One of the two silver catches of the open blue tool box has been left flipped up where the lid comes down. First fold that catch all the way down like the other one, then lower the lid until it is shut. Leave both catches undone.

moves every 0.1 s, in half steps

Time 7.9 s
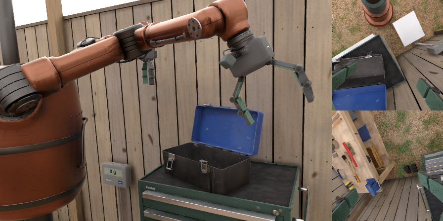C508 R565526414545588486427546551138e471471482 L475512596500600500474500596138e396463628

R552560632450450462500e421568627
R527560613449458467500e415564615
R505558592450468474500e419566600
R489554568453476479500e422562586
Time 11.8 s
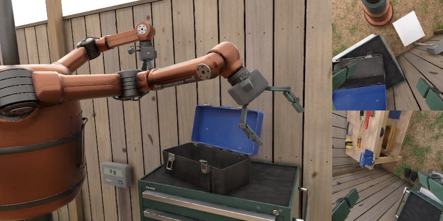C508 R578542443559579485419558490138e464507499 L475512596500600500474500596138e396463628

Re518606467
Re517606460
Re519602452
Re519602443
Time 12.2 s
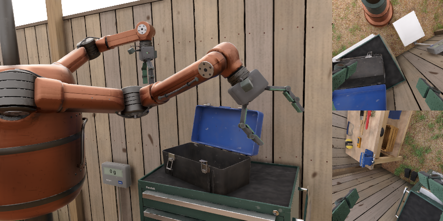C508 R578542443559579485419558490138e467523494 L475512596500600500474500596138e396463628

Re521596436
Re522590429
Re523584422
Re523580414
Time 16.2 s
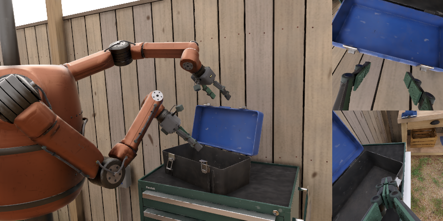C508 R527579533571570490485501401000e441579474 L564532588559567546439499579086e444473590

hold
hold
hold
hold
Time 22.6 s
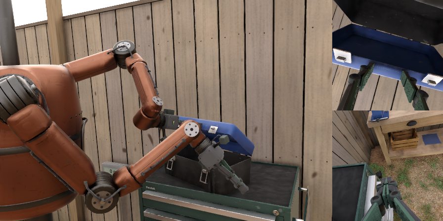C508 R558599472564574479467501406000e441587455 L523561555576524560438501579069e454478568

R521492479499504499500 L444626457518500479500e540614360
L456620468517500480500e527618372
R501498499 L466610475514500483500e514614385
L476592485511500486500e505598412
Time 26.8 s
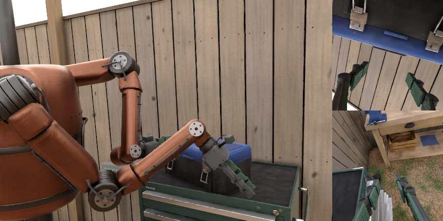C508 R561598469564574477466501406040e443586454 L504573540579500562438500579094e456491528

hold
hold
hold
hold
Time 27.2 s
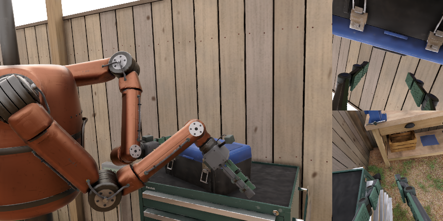C508 R561598469564574477466501406040e443586454 L504573540579500562438500579094e456491528

done
